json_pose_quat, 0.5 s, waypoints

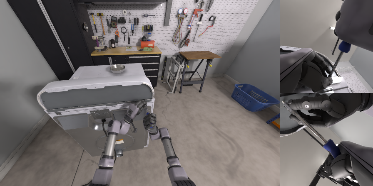R 561 -85 961, -4 -41 91, -3 91 41, 0, tips 18 62 109, 22 41 65, 5 39 66, -11 34 62, -26 34 60. L 696 -32 903, 70 -71 -4, -3 3 -100, 6, tips 16 -38 124, 22 -62 125, 5 -56 126, -11 -37 59, -27 -36 54. Base. Head 0 40. Camera 243 1 1385, 76 0 -64, 0 -100 0
{"right": {"position": [0.561, -0.085, 0.961], "rotation": [0.977, 0.211, -0.023, 0.012], "gripper": 0.000, "thumb": [0.018, 0.062, 0.109], "index": [0.022, 0.041, 0.065], "middle": [0.005, 0.039, 0.066], "ring": [-0.011, 0.034, 0.062], "little": [-0.026, 0.034, 0.060]}, "left": {"position": [0.696, -0.032, 0.903], "rotation": [0.262, -0.273, 0.667, -0.642], "gripper": 0.006, "thumb": [0.016, -0.038, 0.124], "index": [0.022, -0.062, 0.125], "middle": [0.005, -0.056, 0.126], "ring": [-0.011, -0.037, 0.059], "little": [-0.027, -0.036, 0.054]}, "base": [0.000, 0.000, 0.000], "head": [0.001, 0.698]}

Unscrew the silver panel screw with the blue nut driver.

{"right": {"position": [0.555, -0.033, 0.966], "rotation": [0.968, -0.218, -0.120, 0.016], "thumb": [0.024, 0.083, 0.090], "index": [0.021, 0.043, 0.062], "middle": [0.005, 0.042, 0.063], "ring": [-0.011, 0.037, 0.057], "little": [-0.027, 0.036, 0.055]}, "left": {"position": [0.700, -0.034, 0.905], "rotation": [0.263, -0.272, 0.666, -0.643], "gripper": 0.003, "thumb": [0.017, -0.040, 0.123], "middle": [0.005, -0.055, 0.125], "ring": [-0.011, -0.036, 0.060], "little": [-0.027, -0.035, 0.055]}, "base": [0.000, 0.000, 0.001]}
